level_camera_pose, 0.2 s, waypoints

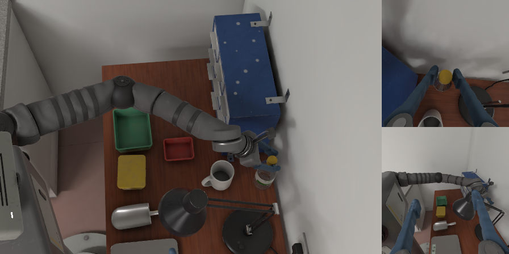R -80 1038 196, -4 24 97, 99 -12 7, 124. L 297 1383 566, 66 75 4, 6 0 -100, 35. Camera 2350, 2 90 44, 100 -3 0
R480759299496524597599488507124 L574846391566575504506500400035

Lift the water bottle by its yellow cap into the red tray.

L574846391567574504505500400000
